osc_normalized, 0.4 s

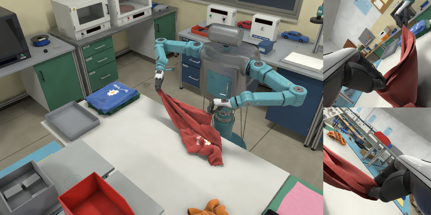R 517 -225 217, 40 25 -88, 76 45 47, 0, tips 16 39 125, 21 52 126, 4 46 125. L 492 185 221, 28 -39 -88, -50 72 -48, 0, tips 14 -40 125, 21 -45 124, 5 -51 125. Base. Camera 1556 869 1204, -56 -57 -60, -70 72 -4

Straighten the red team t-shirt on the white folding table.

[0.029, 0.013, 0.227, 0.068, -0.141, 0.090, 1.00, 0.000, 0.000, 0.000, 0.000, 0.000, 0.000, 0.000, 0.000, 0.000, 0.173, 0.025, 0.206, -0.121, -0.077, 0.111, 1.00, 0.000, 0.000, 0.000, 0.000, 0.000, 0.000, 0.000, 0.000, 0.000, 0.000, 0.000, 0.000]
